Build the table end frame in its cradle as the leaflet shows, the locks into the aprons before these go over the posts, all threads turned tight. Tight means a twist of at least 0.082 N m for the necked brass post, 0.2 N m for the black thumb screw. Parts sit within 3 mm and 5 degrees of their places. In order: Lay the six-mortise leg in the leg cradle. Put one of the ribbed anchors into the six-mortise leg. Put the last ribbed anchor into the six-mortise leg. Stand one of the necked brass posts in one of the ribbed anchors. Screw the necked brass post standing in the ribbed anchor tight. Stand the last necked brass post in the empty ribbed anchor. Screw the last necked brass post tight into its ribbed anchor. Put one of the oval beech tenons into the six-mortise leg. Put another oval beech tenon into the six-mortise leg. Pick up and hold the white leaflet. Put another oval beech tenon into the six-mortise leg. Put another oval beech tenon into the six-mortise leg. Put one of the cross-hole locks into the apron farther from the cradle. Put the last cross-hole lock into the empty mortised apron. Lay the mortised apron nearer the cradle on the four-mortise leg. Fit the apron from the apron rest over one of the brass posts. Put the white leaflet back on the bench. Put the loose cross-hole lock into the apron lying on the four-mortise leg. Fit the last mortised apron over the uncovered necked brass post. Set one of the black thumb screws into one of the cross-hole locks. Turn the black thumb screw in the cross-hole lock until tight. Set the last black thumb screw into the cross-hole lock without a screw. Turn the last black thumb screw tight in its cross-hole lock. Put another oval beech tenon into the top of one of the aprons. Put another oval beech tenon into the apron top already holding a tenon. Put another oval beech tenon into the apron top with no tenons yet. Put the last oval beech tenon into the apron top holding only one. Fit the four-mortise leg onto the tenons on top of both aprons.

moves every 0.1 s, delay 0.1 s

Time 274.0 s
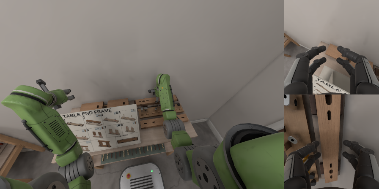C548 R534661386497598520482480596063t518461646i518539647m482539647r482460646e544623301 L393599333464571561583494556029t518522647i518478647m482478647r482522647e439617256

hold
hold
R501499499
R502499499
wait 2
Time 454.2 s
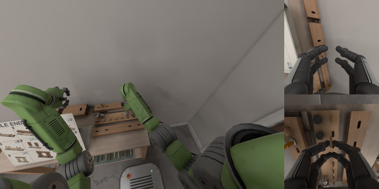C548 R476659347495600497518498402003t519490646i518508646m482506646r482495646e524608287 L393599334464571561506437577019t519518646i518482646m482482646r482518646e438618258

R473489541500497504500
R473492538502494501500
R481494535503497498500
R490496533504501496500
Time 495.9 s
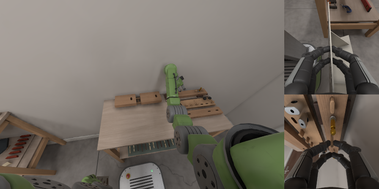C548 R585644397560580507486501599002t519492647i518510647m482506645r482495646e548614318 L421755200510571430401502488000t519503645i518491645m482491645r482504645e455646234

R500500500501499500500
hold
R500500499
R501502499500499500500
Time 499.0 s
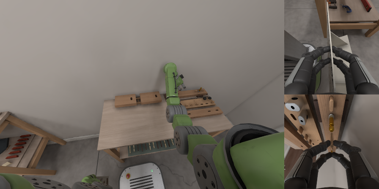C548 R585640397560579509483501598002t519492647i518510647m482506645r482495646e548614318 L421755200510571430401502488000t518503645i518491645m482492645r482504645e456646234

hold
R501505499500500504500
R501512499500500507500
R502515499501501508500
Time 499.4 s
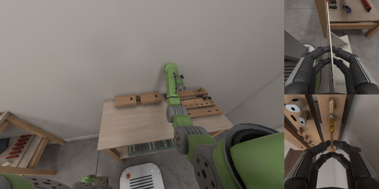C548 R585642397558581509483501599002t519492647i518510647m482506645r482495646e549614318 L421755200510571430401502488000t518503645i518491645m482492645r482504645e456646234

R502513498501501507500
R501507498
hold
hold
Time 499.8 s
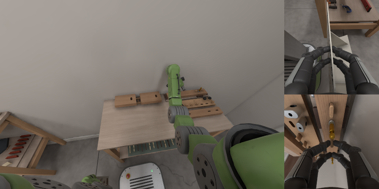C548 R586646397552585509484499599002t519492647i518510647m482506645r482495646e551615317 L420755200510571430401501488000t518503645i518491645m482492645r482504645e455646234

hold
R500500499500500501500
R500502499
R501503499
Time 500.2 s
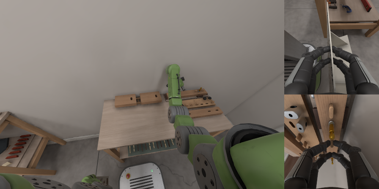C548 R586646397551586509484499599002t519492647i518510647m482506645r482495646e551615317 L421755200510571430401502488000t518503645i518491645m482492645r482504645e456646234

R500504499
R500504499
R500505499501499500500
R500505499
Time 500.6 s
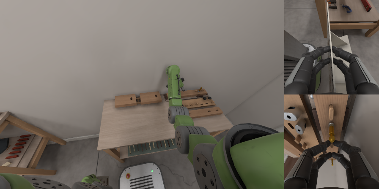C548 R585648397551586509484499599002t519492647i518510647m482506645r482495646e551615317 L421755200510571430401502488000t518503645i518491645m482492645r482504645e456646234

R500504499
hold
hold
R501502499499500502500
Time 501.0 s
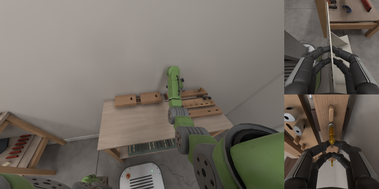C548 R586649398551586510483498599002t519492647i518510647m482506645r482495646e551616317 L421755200510571430401502488000t518503645i518491645m482492645r482504645e455646234

R502502500499500504500
R501502499
R499503498500500499500
R498503498500500495500
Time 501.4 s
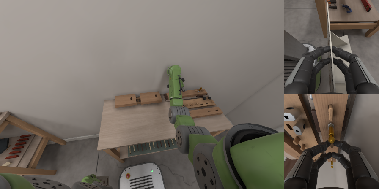C548 R586650398548587510483498599002t518492647i518510647m482506645r482495646e552615317 L421755200510571430401502488000t518503645i518491645m482492645r482504645e455646234

R497502498501500493500
R498499499501500497500
R501499499500500502500
hold
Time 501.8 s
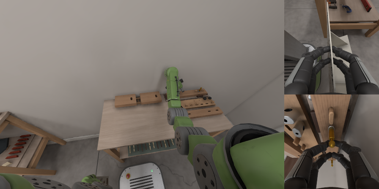C548 R585651397553584510483499599002t519492647i518510647m482506645r482495646e550617316 L421755200510571430401502488000t518503645i518491645m482492645r482504645e456646234

R501499499500500502500
hold
hold
R500503499t500507497i500489496m500491496r500509496
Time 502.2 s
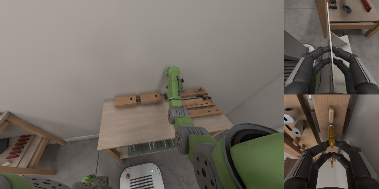C548 R585651397551586510483499599002t519492647i518510647m482506645r482495646e551616316 L420755200510571430401502488000t518503645i518491645m482492645r482504645e455646234

R500507499t500501500i500499500m500499500r500501500
R500507499t500499500i500501500m500501500r500499500 Li500537472m500537472r500469480
R500503499t500498500i500501500m500501500r500499500
Rt500498499i500502499m500502499r500498499
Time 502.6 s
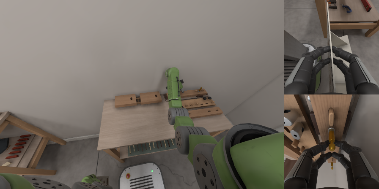C548 R586653397551586510483499599006t519490647i518512647m482507646r482493646e551617316 L421755200510571430401502488000t518503645i518491645m482492645r482504645e456647234

Rt500498499i500502499m500502499r500498499
R500496499t500492499i500508499m500509500r500490500
R500492499t500491500i500508500m500511501r500488501
R500488499i500506500m500510501
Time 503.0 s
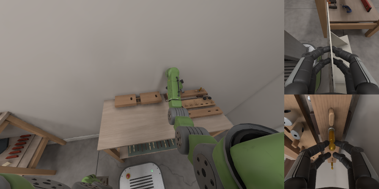C548 R586652397551586510483499599015t519485646i518516646m482512645r482488646e551617316 L421755200510571430401502488000t518503645i518491645m482492645r482504645e456647234

R501484496500501501500
R506480485501506504500r500497500
R511480472502511508500
R507489466500509510500m500501500
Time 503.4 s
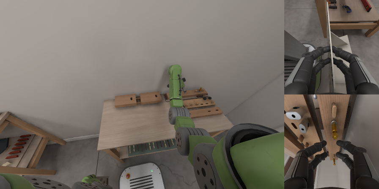C548 R587646393548587509488497599025t519480647i518521646m482520646r482480647e552616316 L421755200510571430401502488000t518503645i518491645m482492645r482504645e456646234

R500499466497505511500
R494508466495505510500
R491512467495508510500e503500483 Le500501500
R491513477497511510500e504496488
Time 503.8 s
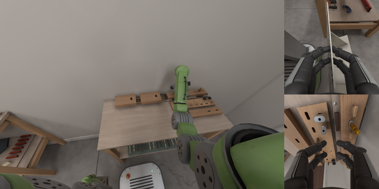C548 R586646380535594502497499600025t519480647i518521646m482520646r482479647e555619310 L420755200510571430401501488000t518503645i518491645m482492645r482504645e455646234

R493510488499511510500e506494496
R497506496500508507500e505496501
Re503498501
Le503502499
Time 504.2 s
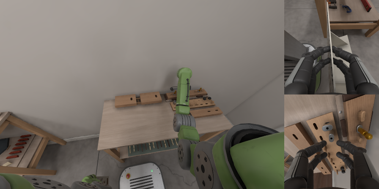C548 R583651375524597497510500599025t519480647i518521646m482520646r482479647e557618306 L421756200510571430401502488000t518503645i518491645m482492645r482504645e455647234

R500499499
hold
R500500499
R499506499500501500500
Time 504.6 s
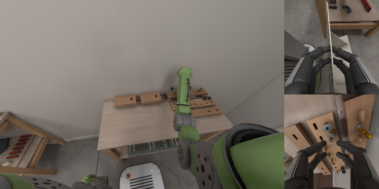C548 R584650375524597497510501599025t519480647i518521646m482520646r482479647e557618307 L421756200510571430401501488000t518503645i518491645m482492645r482504645e455647234

R499512498500502500500e499504498
R499515498e499505497
R500513499e499505498
R500508499e500505499
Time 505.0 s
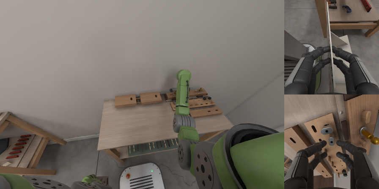C548 R583655375524597496512501599025t519480647i518521646m482520646r482479647e557620306 L421756200510571430401502488000t518503645i518491645m482492645r482504645e455647234

Re500502500
hold
hold
Rt500505500i500495500m500496500r500505500
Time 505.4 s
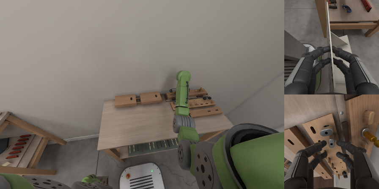C548 R583656375524597496512501599025t519480647i518521646m482520646r482479647e557620305 L421755200510571430401502488000t518503645i518491645m482492645r482504645e456647234

hold
Rt500505500m500496500r500505500
Rt500505500i500495500m500496500r500505500
Rt500505500i500495500m500496500r500505500
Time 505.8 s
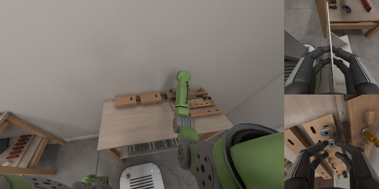C548 R583656375524597496512501599015t519485647i518516646m482517646r482484647e557620305 L421755200510571430401502488000t518503645i518491645m482492645r482504645e456647234

Rt499500500i500499500m500496500r500505500
Rt500499499i500500499m500495500r500505500
Rt500499499i500500499r500505500
Rm500495500r500505500
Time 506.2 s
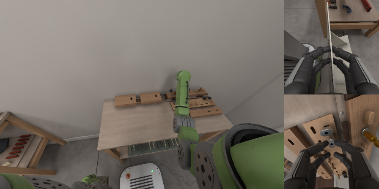C548 R583656375524597496512501599015t518485647i518516647m482512646r482490647e557620305 L421755200510571430401502488000t518503645i518491645m482492645r482504645e456647234

Rm500495500r500505500
Rm500495500r500504500
Rm500497500r500501500
Rt500511495i500484493m500485492r500516491 Lt501474483m499537473r499469479
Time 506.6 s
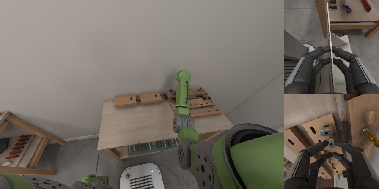C548 R583656375524597496512501599015t518485646i518516646m482508647r482494647e557620305 L421755200510571430401502488000t518503645i518491645m482492645r482504645e456647234

Rt500522489i500469484m500470481r500531480
Rt500529484i500460475m500462471r500539470
hold
R500498499i500462476
R500496499m500464473
